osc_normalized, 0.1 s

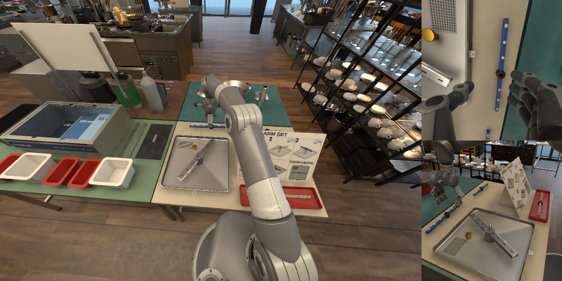R 710 399 119, 8 2 -100, 96 28 9, 75, tips 0 -50 176, 30 48 178, 0 48 178, -30 48 178. Base. Camera 14 180 789, 60 19 -78, 30 -95 0

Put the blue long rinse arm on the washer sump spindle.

[0.000, 0.000, 0.000, 0.000, 0.000, 0.000, 0.00, 0.000, 0.000, 0.000, 0.000, 0.000, 0.000, 0.000, 0.000, 0.000, 0.000, 0.000, 0.000, 0.089, 0.000, 0.000]
